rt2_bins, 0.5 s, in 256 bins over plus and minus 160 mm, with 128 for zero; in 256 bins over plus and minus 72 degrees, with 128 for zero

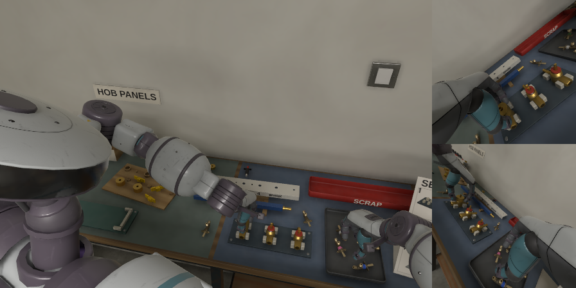R 689 -323 97, 3 12 -99, 70 70 11, 28, tips 21 24 153, 22 91 155, 9 54 93. L 618 -2 59, 0 1 -100, -97 -23 -1, 30, tips 22 -34 153, 34 -83 154, 9 -85 154. Base. Camera -62 -386 954, 66 47 -59, 56 -82 -3

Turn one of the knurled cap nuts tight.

0 128 128 128 128 128 128 196 128 128 128 128 128 128 128 128 128 127 130 127 129 129 34 230 129 117 125 127 133 126 128 133 126 128 128 128
